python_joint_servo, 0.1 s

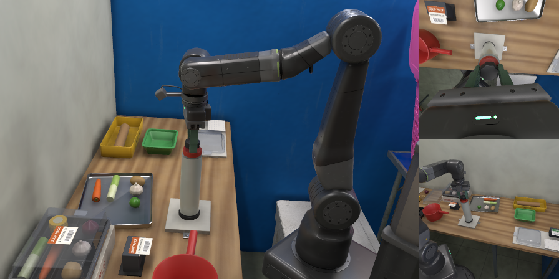R joints -41 13 88 0 79 166, 399 207 253, 0 0 -100, 82 -58 0, 39. Torso joints 381. Base. Camera -309 865 762, 62 -64 -45, -69 -72 6
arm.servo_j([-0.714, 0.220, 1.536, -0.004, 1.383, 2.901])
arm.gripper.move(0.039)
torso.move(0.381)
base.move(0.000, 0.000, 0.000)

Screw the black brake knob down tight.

arm.gripper.move(0.050)
